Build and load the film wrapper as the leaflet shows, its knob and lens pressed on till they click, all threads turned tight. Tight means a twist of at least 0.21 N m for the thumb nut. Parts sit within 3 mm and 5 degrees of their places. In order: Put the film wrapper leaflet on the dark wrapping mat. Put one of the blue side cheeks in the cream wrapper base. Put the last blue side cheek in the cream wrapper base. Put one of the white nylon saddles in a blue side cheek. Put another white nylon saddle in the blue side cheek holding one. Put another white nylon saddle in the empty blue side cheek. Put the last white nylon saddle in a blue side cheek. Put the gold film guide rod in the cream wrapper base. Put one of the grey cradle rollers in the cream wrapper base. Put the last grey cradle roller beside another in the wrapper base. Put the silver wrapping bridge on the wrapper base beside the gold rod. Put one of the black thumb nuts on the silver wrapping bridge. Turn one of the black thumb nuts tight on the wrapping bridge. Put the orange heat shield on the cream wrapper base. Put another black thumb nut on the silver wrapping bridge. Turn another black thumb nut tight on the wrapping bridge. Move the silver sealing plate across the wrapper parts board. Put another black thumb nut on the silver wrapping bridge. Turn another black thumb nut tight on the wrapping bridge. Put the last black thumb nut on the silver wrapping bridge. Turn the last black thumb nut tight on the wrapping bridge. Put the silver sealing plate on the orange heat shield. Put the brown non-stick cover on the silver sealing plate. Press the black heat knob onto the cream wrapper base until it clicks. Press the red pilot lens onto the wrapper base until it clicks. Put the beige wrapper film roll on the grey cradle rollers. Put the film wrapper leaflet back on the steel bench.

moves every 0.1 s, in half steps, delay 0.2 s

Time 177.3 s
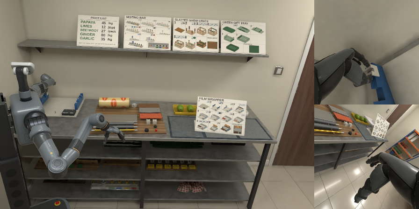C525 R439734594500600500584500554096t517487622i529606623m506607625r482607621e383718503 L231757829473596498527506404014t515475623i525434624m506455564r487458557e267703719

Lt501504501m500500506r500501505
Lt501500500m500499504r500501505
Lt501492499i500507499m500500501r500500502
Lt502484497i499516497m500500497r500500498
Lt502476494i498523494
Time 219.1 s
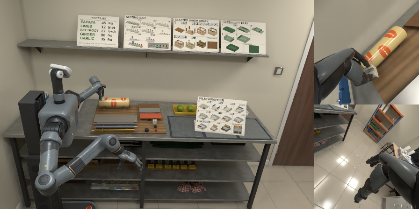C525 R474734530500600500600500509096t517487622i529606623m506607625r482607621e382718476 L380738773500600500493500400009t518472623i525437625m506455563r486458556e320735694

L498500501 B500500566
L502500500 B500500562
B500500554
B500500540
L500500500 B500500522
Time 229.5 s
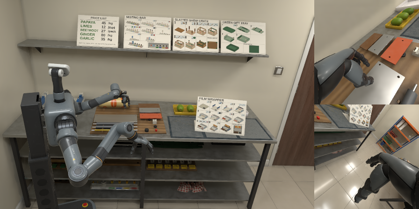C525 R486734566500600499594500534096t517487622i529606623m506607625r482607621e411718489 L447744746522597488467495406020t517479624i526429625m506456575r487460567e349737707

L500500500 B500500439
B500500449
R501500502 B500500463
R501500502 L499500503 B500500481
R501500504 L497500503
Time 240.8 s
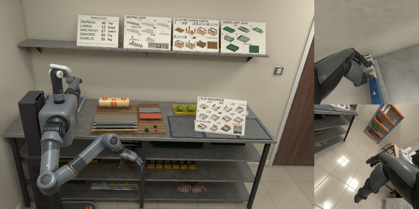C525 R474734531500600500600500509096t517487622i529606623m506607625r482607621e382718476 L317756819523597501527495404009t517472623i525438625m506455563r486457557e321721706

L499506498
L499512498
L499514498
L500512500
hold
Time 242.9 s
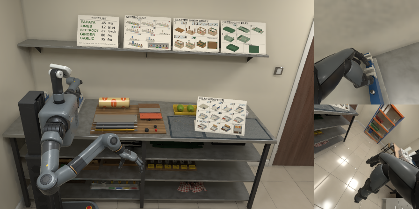C525 R474734531500600500600500509096t517487622i529606623m506607625r482607621e382718476 L317758819523597501527494404021t517479624i526427624m506456573r487460565e322722706

Li500499500m500500501
L498500501
L498488501i500500501
L500472500i500501500
L502454499i500502500
L502448499i500503499
L500456500
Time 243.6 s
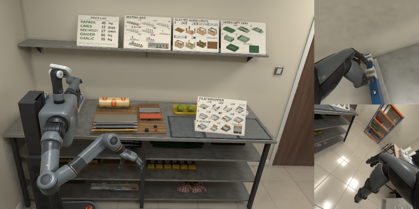C525 R474734531500600500600500509096t517487622i529606623m506607625r482607621e382718476 L317755819523597501527494404021t517479624i526426626m506456575r487460566e321721706

L500470500i500501500
L501486502
L500496500
hold
hold
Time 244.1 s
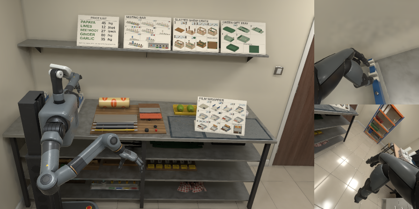C525 R474734531500600500600500509096t517487622i529606623m506607625r482607621e382718476 L317746819523597501527494404020t517479624i526429625m506456575r487460566e320718707

hold
Lt500503501i500495501m500500504r500500501
Lt500513501i501484502m500497520r500502513
Lt500525501i502476501m500476542r500489539
Lt500529498i503471497m500445544r497453553
Lt500522497m500446529r495435540
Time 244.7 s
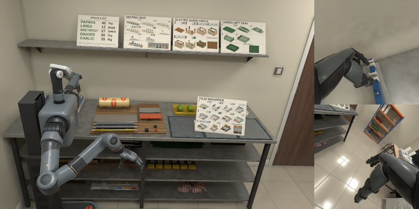C525 R474734531500600500600500509096t517487622i529606623m506607625r482607621e382718476 L317746819523597501527494404032t517486625i527419627m506456587r487462574e320718707

Lm500463509r496451518
Lm500481500r498477501
Lr499489498
L502498499t500498500i499507501m500503499r500497498
L510486499t500492501i499513501m500511499r500505498
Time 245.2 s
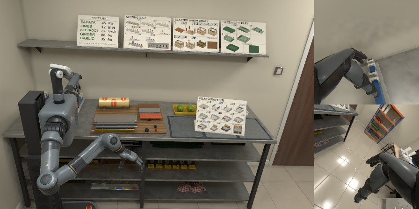C525 R474734531500600500600500509096t517487622i529606623m506607625r482607621e382718476 L317746819523597501527494404096t517512622i529394623m506396625r483401623e320718707

L521478495t500489502i499515501m500511500r501510499
L551482489500502500500t500486501i499513500m500512500r501511500e499512490
L580494481501504502500t500486500i499513500m500513500r501513500
L603500475501506502500t500489500i499512500m500512500r501513500
L619502471500508500500t500489500i499512500m500512500r501512500
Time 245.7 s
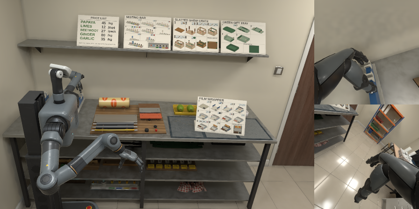C525 R474734531500600500600500509096t517487622i529606623m506607625r482607621e382718476 L325742817523597501526495404072t517499624i527412625m506409625r483408621e320719706

L626502471500508500500t500488500i499512500m500512500r501512500
L626500471500508500500t500489500i499512500m500512500r501512500
L624500467500508500500t500490500i500505500m500511500r501512500
L624500466501508502500t500491500i500505500m500505500r500505500e528516503
L625500463501508502500t500499500i500501500m500501500r500504500e529512505
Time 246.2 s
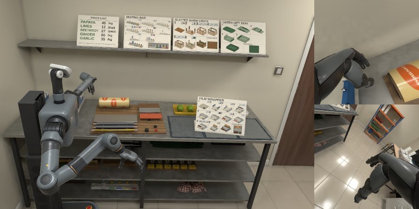C525 R474734531500600500600500509096t517487622i529606623m506607625r482607621e382718476 L357742809522598501520496402036t517482624i526431625m506428625r485428621e326728704

L622500462500508500500t500493498i499507499m500502499e532510508
L620500456500510500500t500499500i500501500m500502500
L618502450500510500500t500495499i500502499m500501499
L617500447501510502500t501487497i500506498m500503499
L615500441501512502500t500501500i500499500m500499500
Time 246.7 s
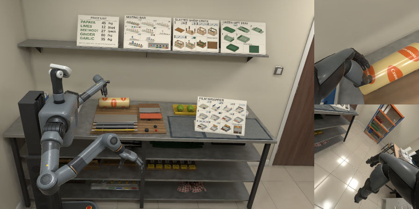C525 R474734531500600500600500509096t517487622i529606623m506607625r482607621e382718476 L391742797520598500512497401024t517474623i525435624m506433624r486433621e334732705

L611500436501514502500t500495499i500502500m500502500e534506505
L607500431501514502500t499506502i500495502m500499501e534504505
L603500426503512501500i500497501e537506504
L602500422502514499500e540508501
L598502417500516500500e543506502
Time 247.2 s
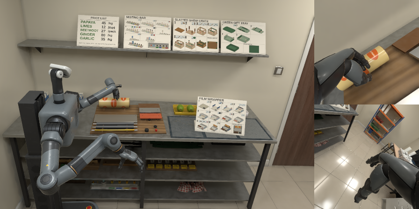C525 R474734531500600500600500509096t517487622i529606623m506607625r482607621e382718476 L421742780518598499501499400019t517470623i525436624m506434624r486433621e345734707

L597500413501516502500e545504501
L594500410503516501500e547504501
L591500409503518501500e546502499
L586502407503520501500
L584500405503520501500
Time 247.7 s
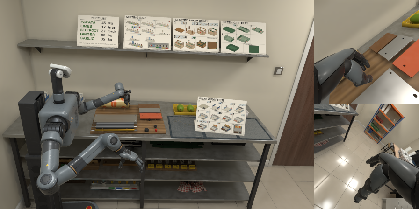C525 R474734531500600500600500509096t517487622i529606623m506607625r482607621e382718476 L447742756517599499486502401023t516473624i525434625m506433624r486433621e356736707

L580500400503520503500
L578500397503522503500
L576500395503524501500
L571500395503524501500e553498488
L566500390504524501500e552498486
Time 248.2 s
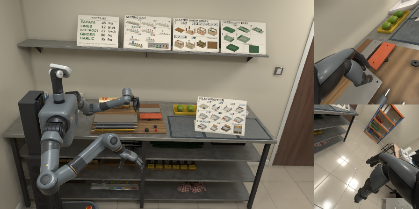C525 R474734531500600500600500509096t517487622i529606623m506607625r482607621e382718476 L469742728514599500467505406023t516473624i525434625m506433624r486433621e371736705

L561500388504524501500e552500480
L557500383504526501500e552502473
L552500382504526501500e552502472
L546500382504526501500e549502470
L543500379504526499500e550500466
